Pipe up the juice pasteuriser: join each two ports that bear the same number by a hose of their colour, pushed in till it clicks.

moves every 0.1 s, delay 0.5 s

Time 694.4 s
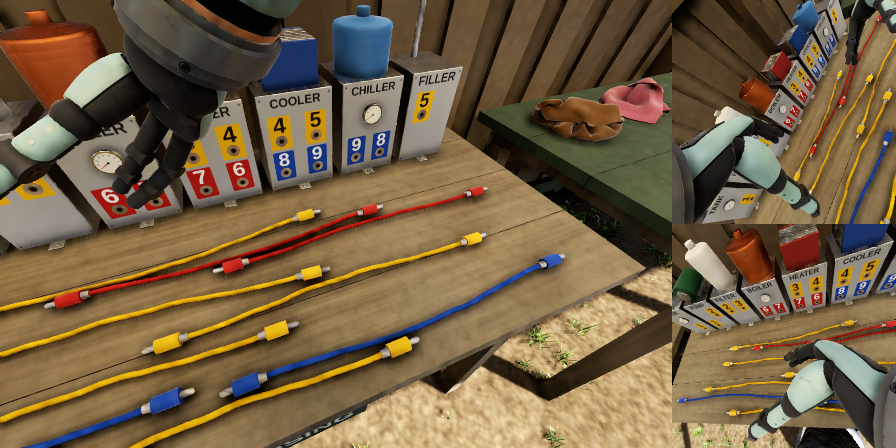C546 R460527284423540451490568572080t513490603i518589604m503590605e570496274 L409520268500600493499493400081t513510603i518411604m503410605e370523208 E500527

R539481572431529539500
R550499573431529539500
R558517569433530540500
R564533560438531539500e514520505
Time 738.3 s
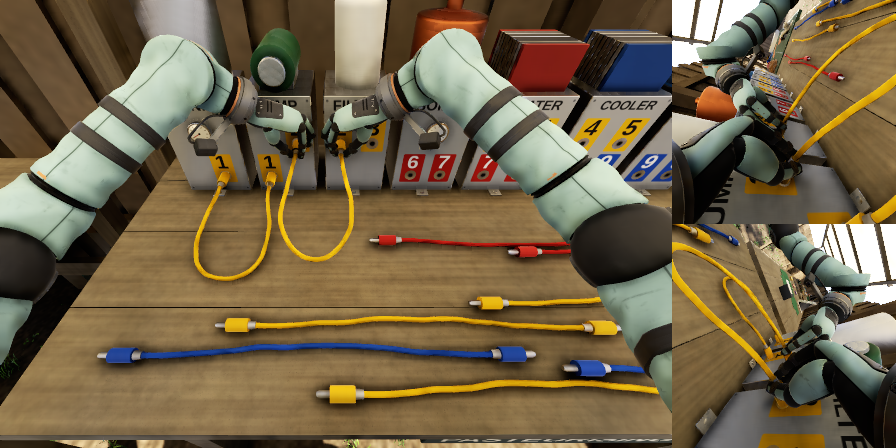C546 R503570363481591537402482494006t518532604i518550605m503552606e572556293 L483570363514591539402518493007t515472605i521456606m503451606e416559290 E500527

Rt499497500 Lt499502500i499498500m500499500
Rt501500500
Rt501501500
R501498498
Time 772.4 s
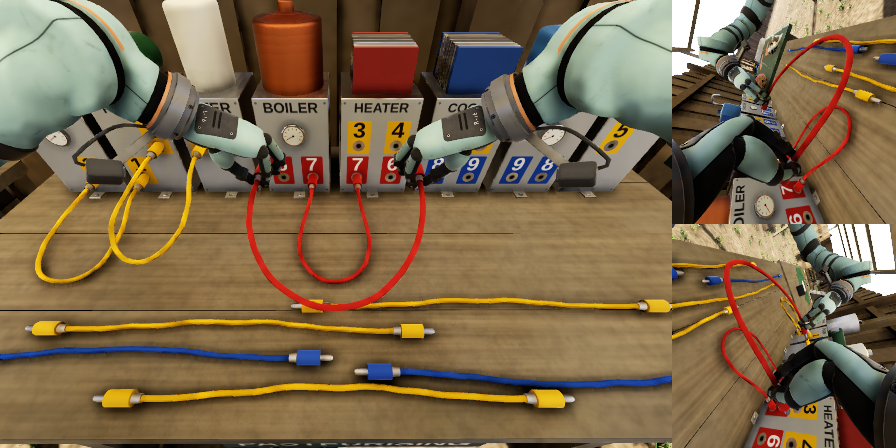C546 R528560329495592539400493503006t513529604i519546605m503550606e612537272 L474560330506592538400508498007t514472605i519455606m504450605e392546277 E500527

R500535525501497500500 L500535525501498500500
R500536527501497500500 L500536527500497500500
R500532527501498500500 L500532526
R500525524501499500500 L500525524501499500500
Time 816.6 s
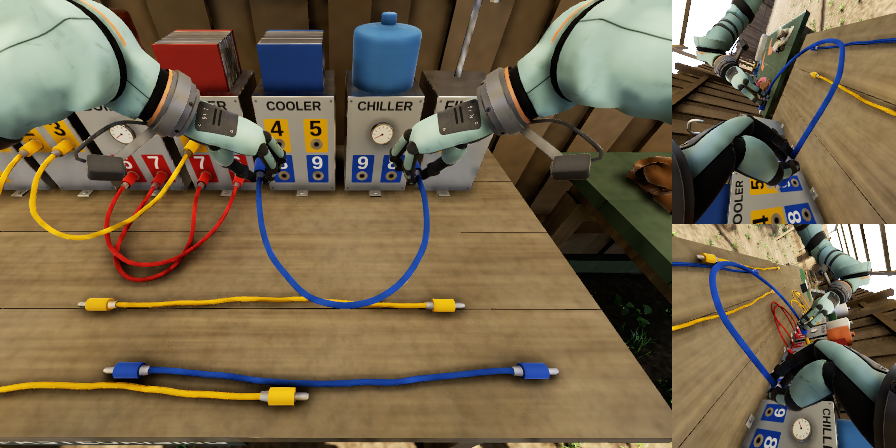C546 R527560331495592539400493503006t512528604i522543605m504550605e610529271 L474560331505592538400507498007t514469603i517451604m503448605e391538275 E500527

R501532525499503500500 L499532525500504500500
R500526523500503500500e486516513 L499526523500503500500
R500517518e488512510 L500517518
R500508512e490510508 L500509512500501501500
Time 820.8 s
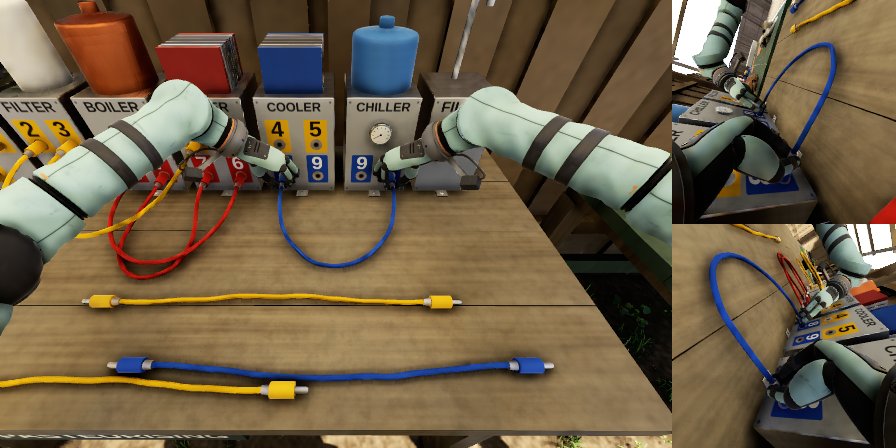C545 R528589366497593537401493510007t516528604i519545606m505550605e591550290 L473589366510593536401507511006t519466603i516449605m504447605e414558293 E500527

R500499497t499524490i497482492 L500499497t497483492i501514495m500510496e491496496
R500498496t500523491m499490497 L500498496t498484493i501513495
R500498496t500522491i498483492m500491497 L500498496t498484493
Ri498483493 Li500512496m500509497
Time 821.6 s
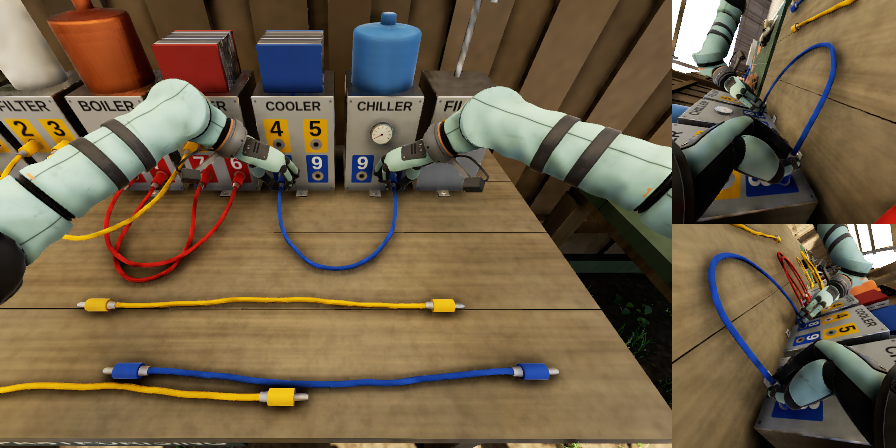C546 R528588362497593537401493511007t514528605i518545606m503550605e594548286 L473588362510593536401506510006t517467603i517449605m504447605e411556288 E500527

hold
hold
L500498498t498484493
Rt501517494i497489495m500494497 L500499497t498488495i500509497m500507497
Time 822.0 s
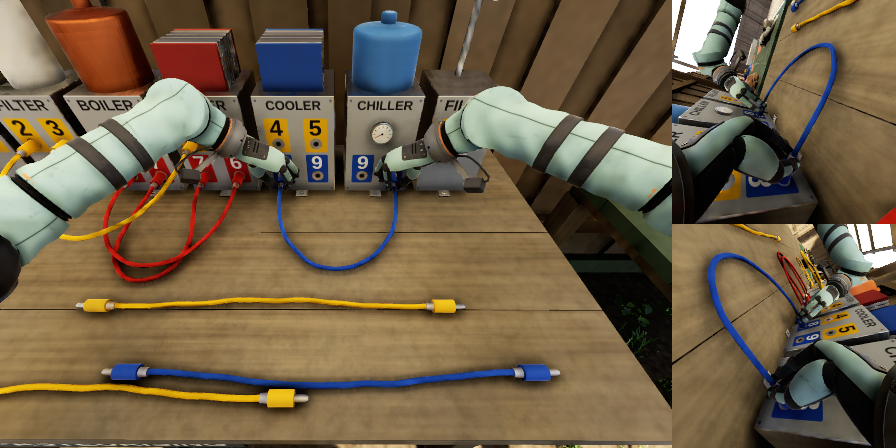C546 R528588361497593537401493511007t514528605i520544606m504550606e595547285 L473588362509593536401506510007t517468604i518450605m503448606e410556288 E500527

R501498497t500506498i497500498m500500499 Lt497499499i500501499m500501499
Rt499496500i499510500m500505500 L499499497t496508500i500495500m500496499
Rt499494500i499513500m500506500 Lt496510501i500493501m500495500
Rt499493500i500511499m500505500 Lt496510501i500493501
Ri499506499 Lt499506501i500497500m500498500
Rt500498500i499501500m500501500 Lt500502500
hold
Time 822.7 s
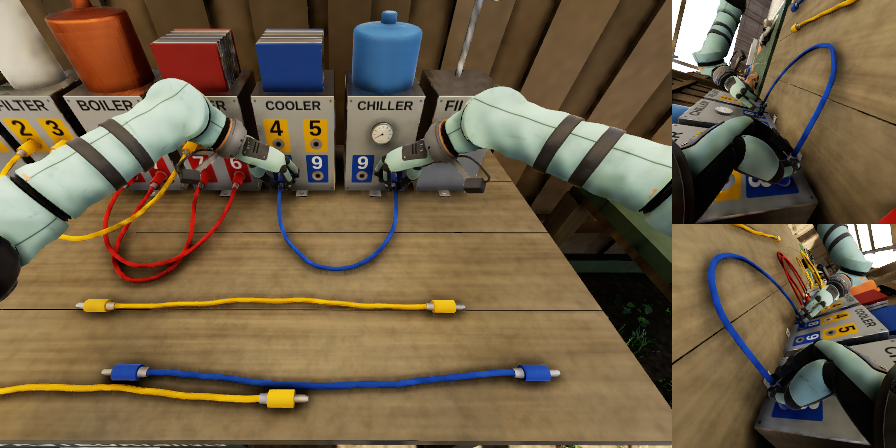C546 R528588361497593537401493511007t514528605i520545606m504551605e595547285 L473588362509593536401506510008t516469604i518450605m503448606e410556288 E500527

Rt500501500 Lt500499500
R500497498 L500497498
R500496498 L500496498
R500495498 L500495497
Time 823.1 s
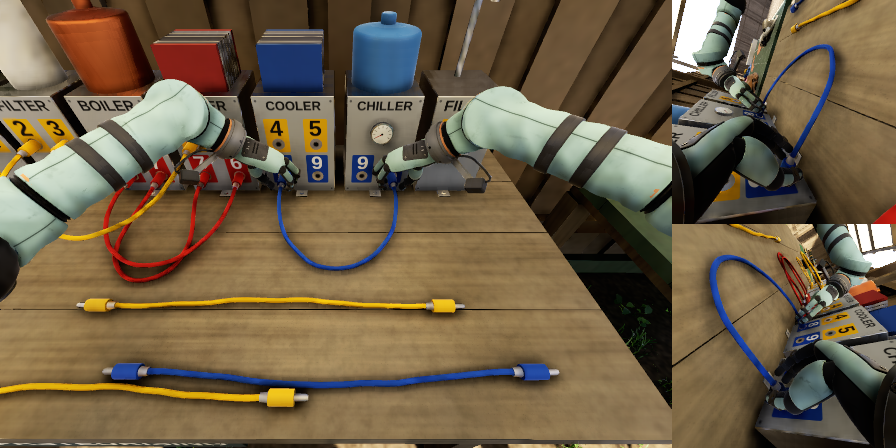C546 R528588361497593537401493511023t513522604i519557605m504557605e595547285 L473588362509593536401506510023t512479605i518443606m503443605e410556288 E500527

R501490495 L499490495500499500500
R502482492501501500500 L497482492500498500500
R505472485501503500500 L494472484500493500500
R508464475501506501500 L491464476500487499500
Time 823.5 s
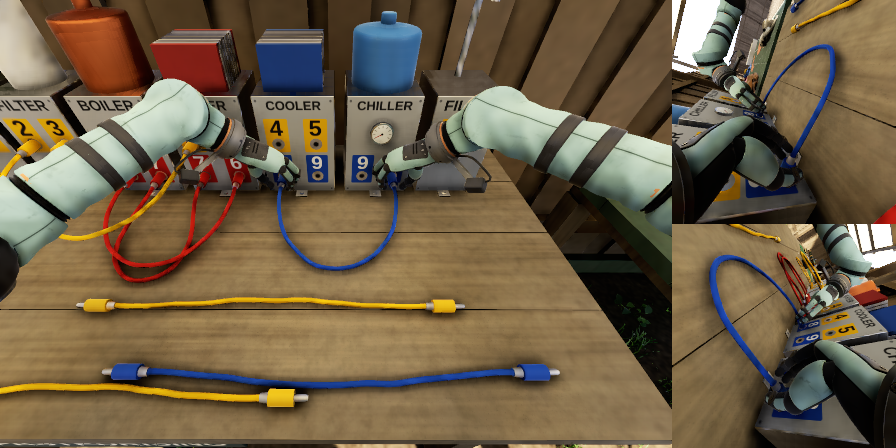C546 R528588361497593537401493511022t513522604i518557606m504557605e595547285 L473588362509593536401506510023t513478605i518443605m503443605e410556288 E500527

R511460466503509501500 L487461467499480499500
R513461461503512500500 L485461461499474500500
R514469461502516500500 L484469461499472500500
R514478465500520501500 L484478464499472499500
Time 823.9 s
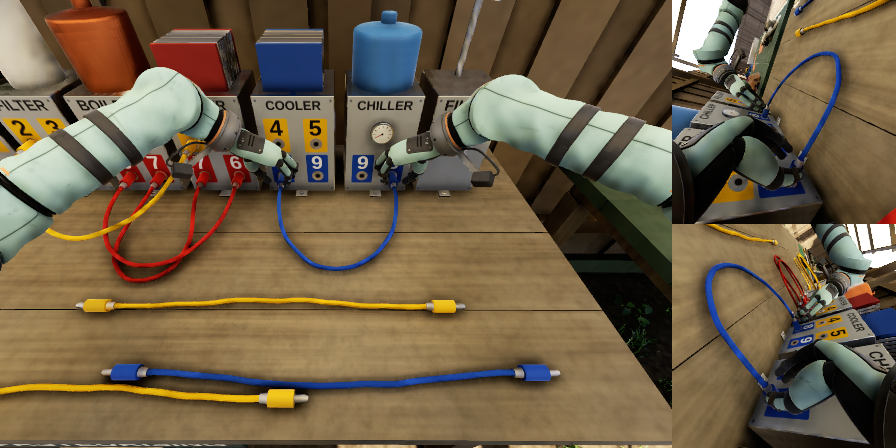C546 R529582359498593537401493512022t513522604i518557606m504557605e597545284 L472582359508593536400506507022t513478605i518443605m503443605e408554287 E500527

R514485469499523501500 L484486468499471499500
R513490471499526501500 L484490471498471500500
R513494473498528501500 L484493473498471500500
R513496474497529501500e498485493 L485496474499471499500
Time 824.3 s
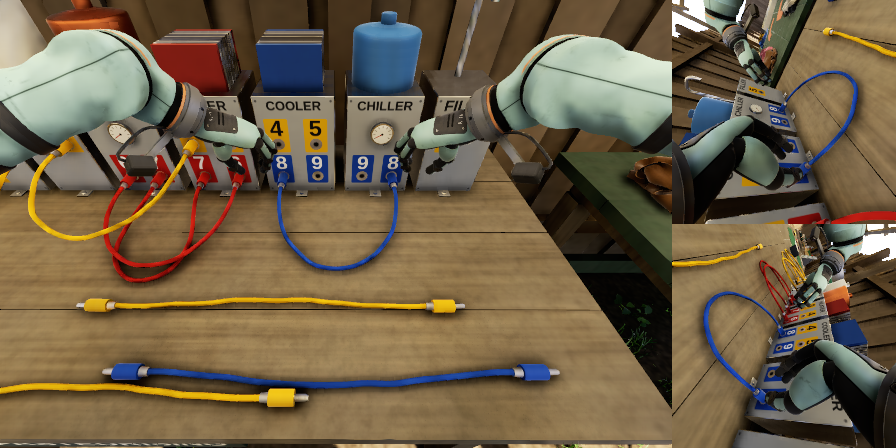C546 R535565342505591542405491531022t513522604i518557606m504557605e611531271 L464565343494593537405507468022t513478605i518443605m503443605e390539274 E500527

R512498476497529501500e495485497 L485499476499472499500
R512499477497529501500 L485500477499473500500
R512500478497529501500 L486500478499473500500
R512501479497529501500 L486500478499473500500
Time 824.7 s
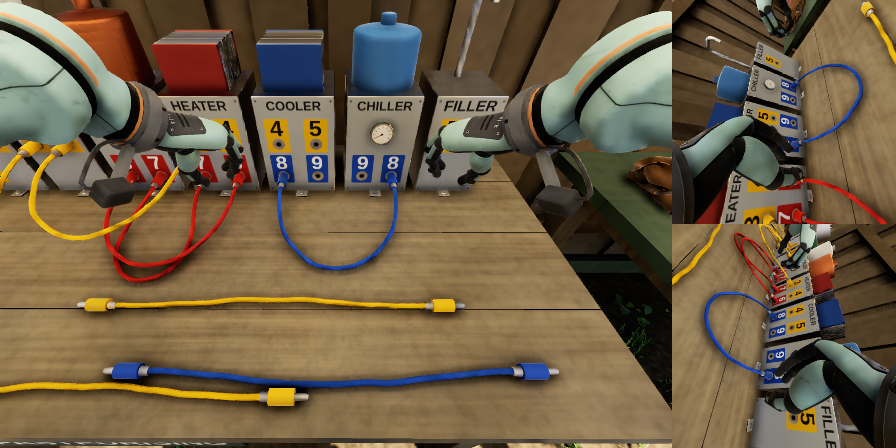C546 R541561331517591537421490561022t513522604i518557606m504557605e615525263 L458561331481593531425507435022t513478605i518443605m503443605e385531267 E500527

R511501480497527501500 L487500479499476500500
R510500482498524501500 L489500482498479500500
R508499486498518500500 L492500486499483500500
R505499491498512500500 L494500491499489500500
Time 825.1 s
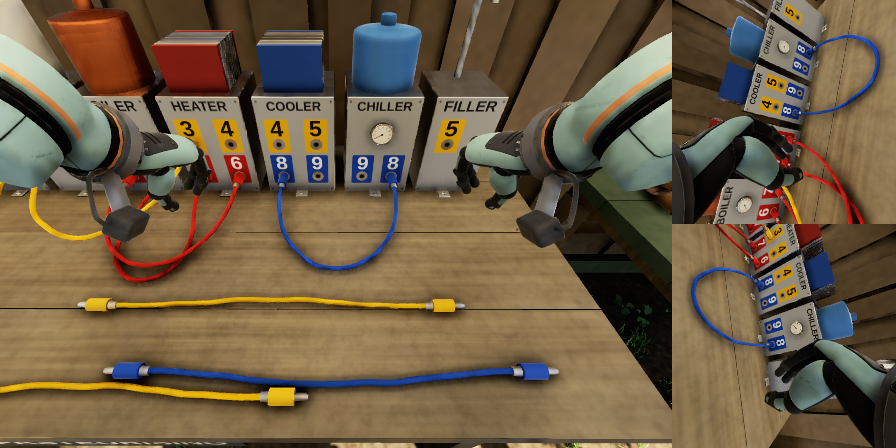C546 R548561319530593521460492591022t513522604i518557606m504557605e614517260 L450561319470594519464507407022t513478605i518443605m503443605e384524262 E500527

R502499495499506500500 L497499495499494500500
hold
hold
hold
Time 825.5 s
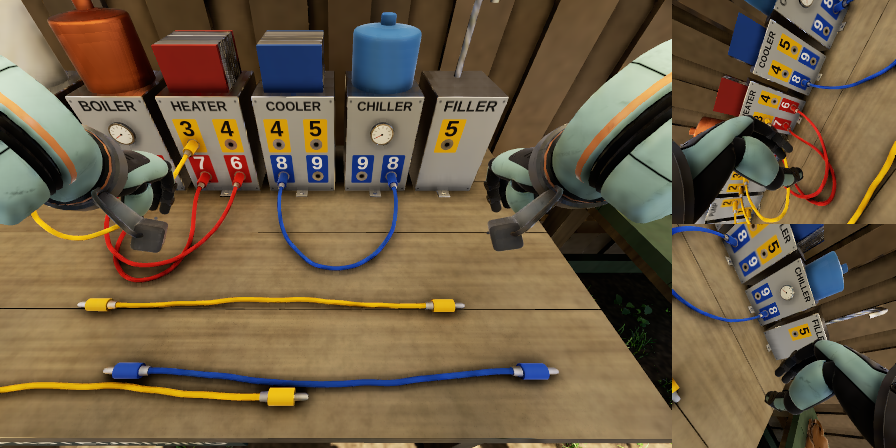C546 R552561312533594509492493599022t513522604i518557606m504557605e611513261 L445562312467594509492506400022t513478605i518443605m503443605e385520262 E500527

B493500500
B479500500
B465500500
R500494491501501500500 B455500499
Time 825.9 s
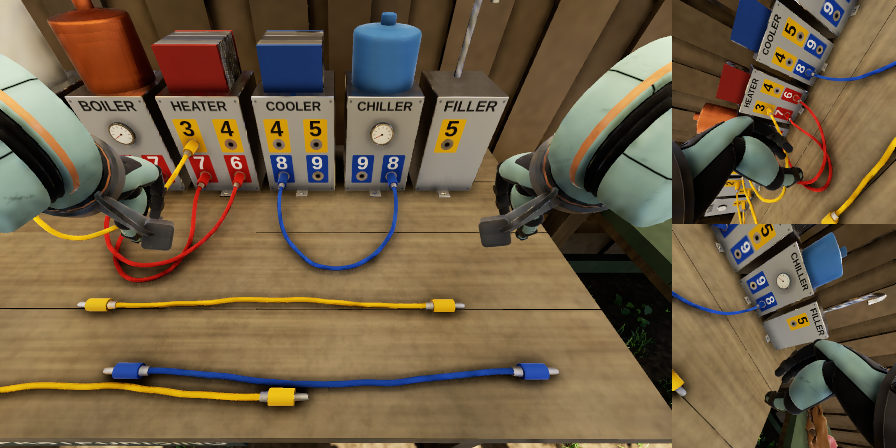C546 R553561310534594505500495600022t513522604i518557606m504557605e609511261 L443562310466594505500506400022t513478605i518443605m503443605e386519262 E500527

B450500499
B453500500
B463500500
B478500500
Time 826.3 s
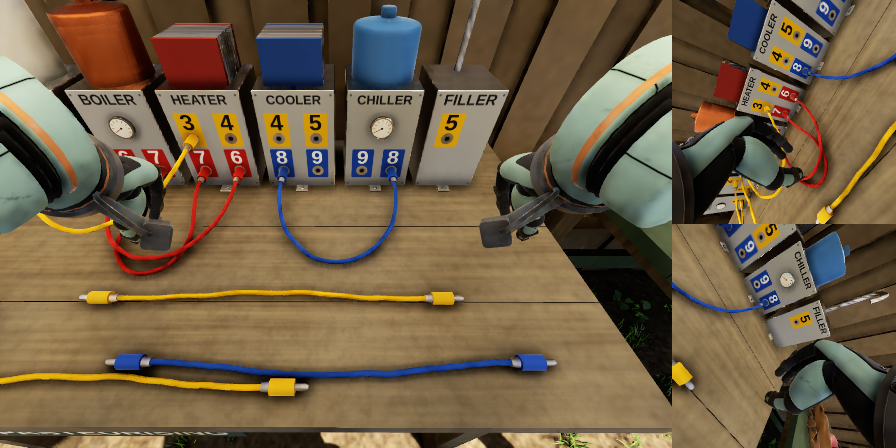C546 R553562309534594504500496600022t513522604i518557606m504557605e609510260 L443562309466594504500505400022t513478605i518443605m503443605e386518261 E500527

hold
hold
R501500502
hold
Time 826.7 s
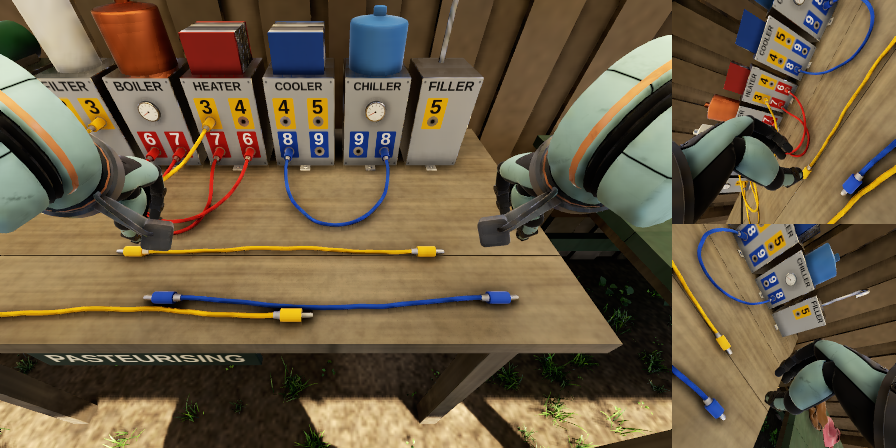C545 R553561310534594505501494600022t513522604i518557606m504557605e609511265 L443562310466594506500506400022t513478605i518443605m503443605e386519266 E500527

hold
hold
hold
hold
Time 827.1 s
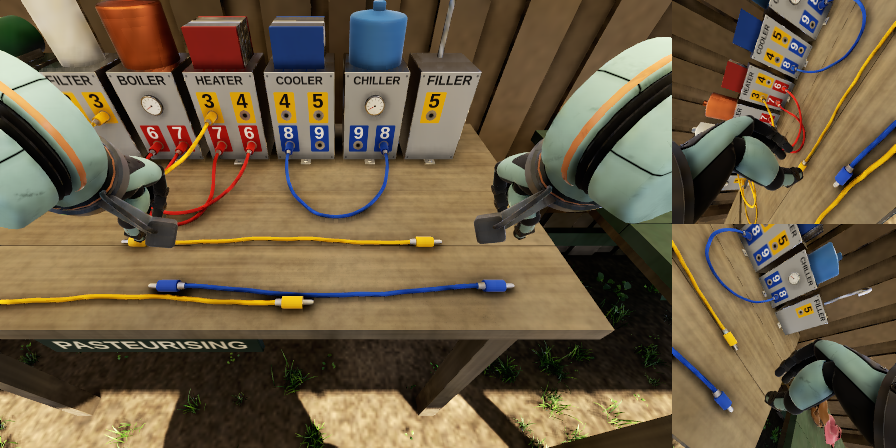C546 R553562311534594504501496600022t513522604i518557606m504557605e609511261 L443563311466594504500505400022t513478605i518443605m503443605e387519262 E500527

hold
hold
R500506498 L500506498
R500517498 L500516498
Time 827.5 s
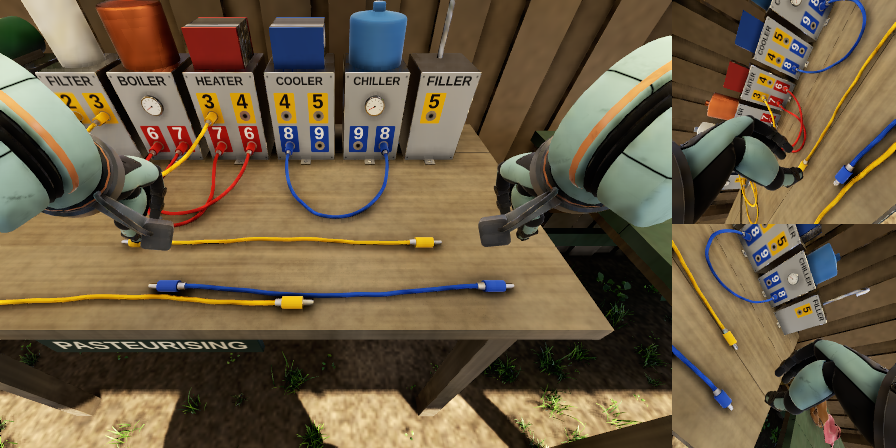C546 R553561310534594505500495600022t513522604i518557606m504557605e609511262 L443562310466594505500506400022t513478605i518443605m503443605e387519262 E500527

R500526499 L500525500
R500532500 L500532500
R500533499 L501533499
R500530498 L501529499
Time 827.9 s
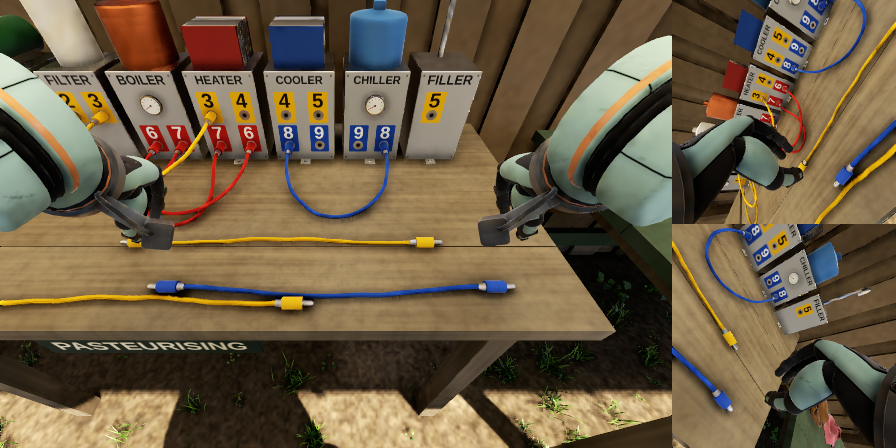C546 R553562310534594505501495600022t513522604i518557606m504557605e609511261 L443562310466594505500506400022t513478605i518443605m503443605e387519262 E500527

R500522498 L500521499500501500500
R500514499 L500513499
R500506499 L500506498
hold
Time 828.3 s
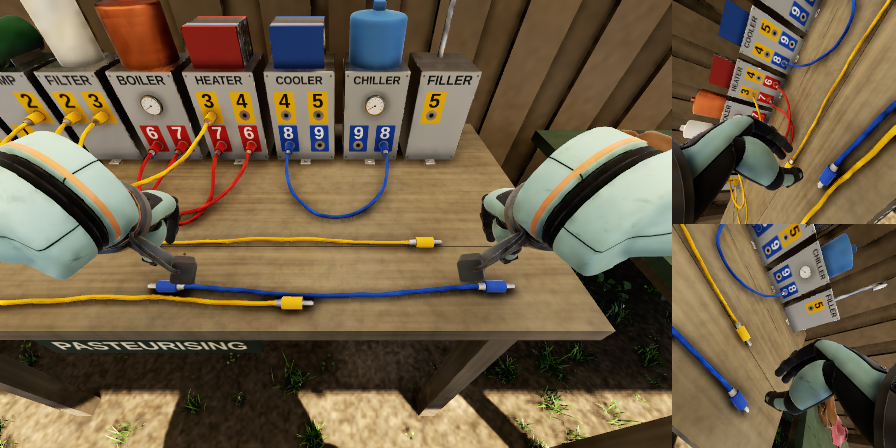C546 R553575310534594504501495600022t513522604i518557606m504557605e609515265 L443575310466594505500505400022t513478605i518443605m503443605e386523265 E500527

hold
hold
R502506499 L498506501
R505514499501499500500 L495514502500500501500
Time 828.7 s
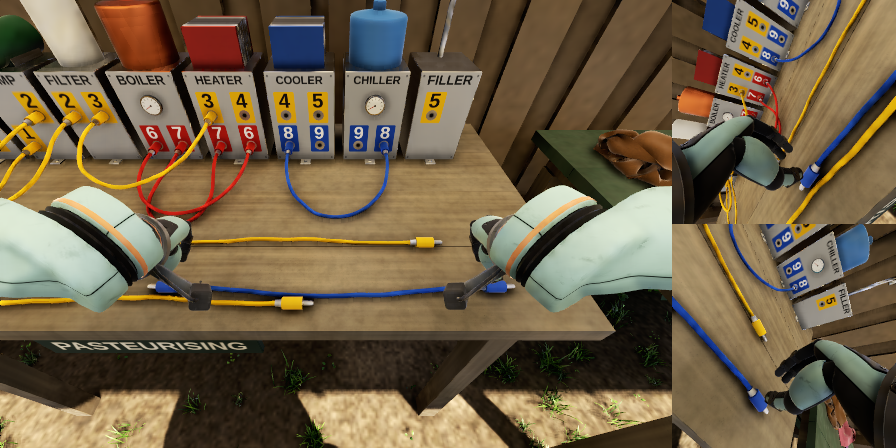C546 R553584310534594505501495600022t513522604i518557606m504557605e608520269 L443584310466594505499505400022t513478605i518443605m503443605e386529267 E500527

R505518500 L494518501
R504519500 L496519500
R503515499 L498515500
R501510499 L499509501
R500505499 L500505501
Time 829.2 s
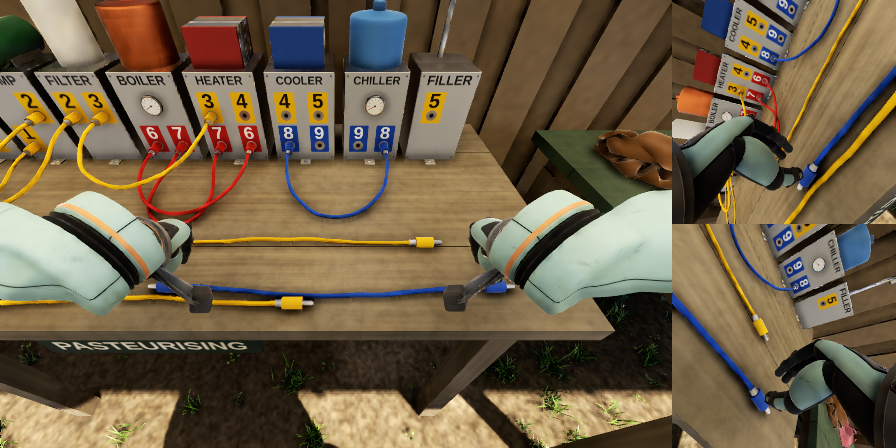C546 R554586310534594505501495600022t513522604i518557606m504557605e608521269 L443586310466594505499505400022t513478605i518443605m503443605e386530268 E500527

R500502499 L500503501
R500502499 L500503501
R500502499 Lt501500500
L499502500t502500500
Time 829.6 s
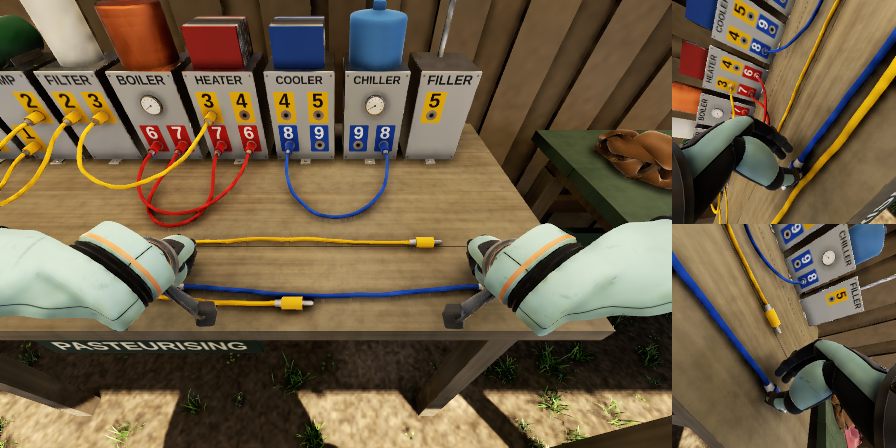C546 R556594310534594506500494600022t513522604i518557606m504557605e610526270 L441594311465594505499505400022t513478605i518443605m503443605e386534268 E500527

hold
Ri500500499 Lt503499500
hold
Rt501499500
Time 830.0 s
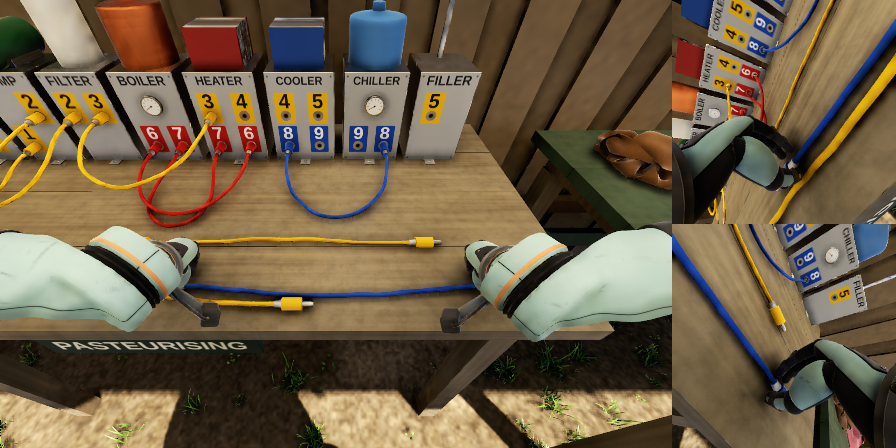C546 R556596310534594506500494600022t513522604i518557606m504557605e609528271 L441596312465594505499505400023t511478604i518443605m503443605e386536269 E500527

Rt501500500m500498500 Lt503498500m500501500
R500500500500500499500t501504500i500497500m500495499 Lt502495500i500504500m500505500
Rm500495500
Rm500495500 Lt501495500i500504500m500505500
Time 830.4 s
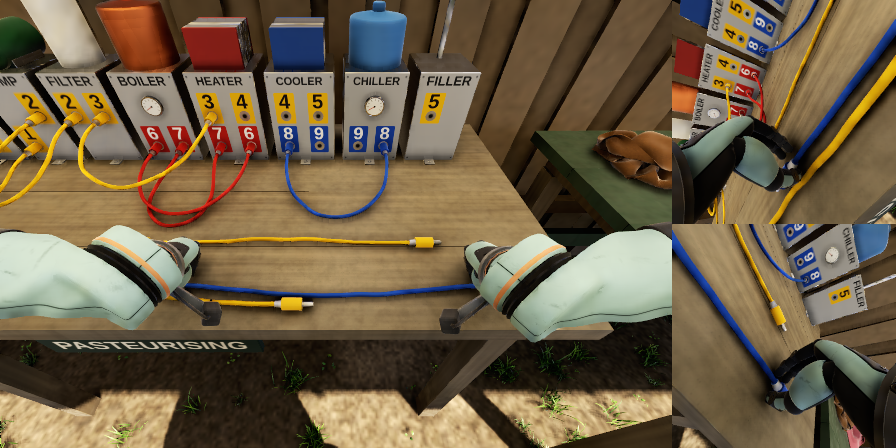C546 R556597311534594506500494600022t512522604i518557606m504557605e609528272 L441596313465594505499505400023t511479604i518443605m503443605e386536270 E500527

Rt501505500i500497500m500496500 Lt500496500i500505500m500505500
Rt501505500i500496500m500495500 Lt500496500i500505500m500505500
Rt501500500m500500499 Lt500501500i500506500m501500500
Ri500496501m500501500 Li500507500m500499500
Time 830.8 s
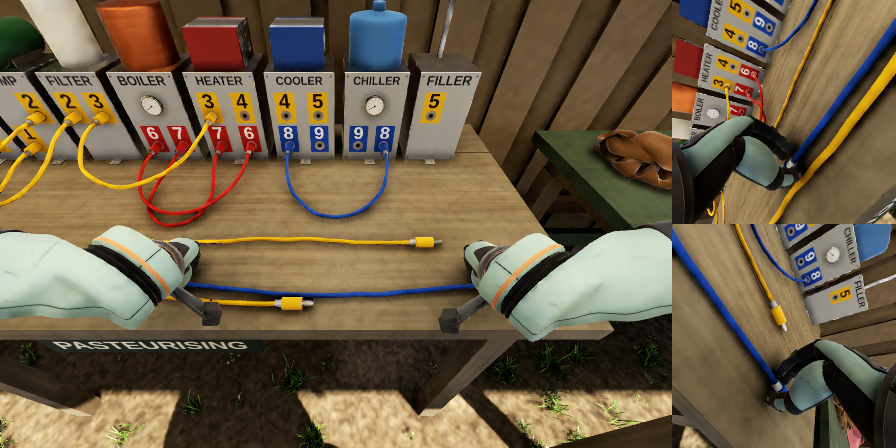C546 R556596311535594505500494600020t512523604i518556605m504554605e609528272 L441596313465594505499505400019t512476604i518444605m503445605e386536270 E500527

Ri500496500 Li500508499
Ri500496500 Li500510499
Ri500494500 Lt500498500i500510499m500501500
Lt501491498i500510497m500504499
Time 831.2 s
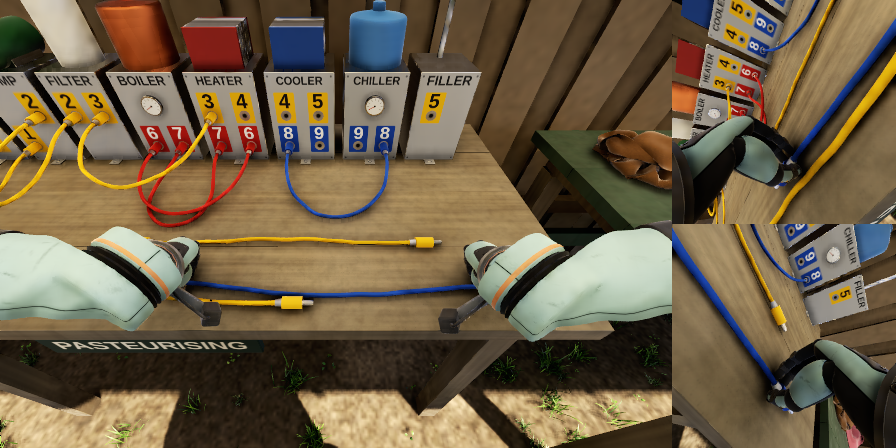C546 R556596311535594505500494600014t512525605i518552605m504551606e609528272 L441596313466594506499506400013t513474605i518446606m503449606e386536269 E500527

Ri500493500 Lt501483495i499514494m500507497
Rt501507499i500494498m500497499 Lt502480493i499515493m500508497
Rt501515496i499490495m500494498 Lm501508497
Rt502521493i499487493m500492497
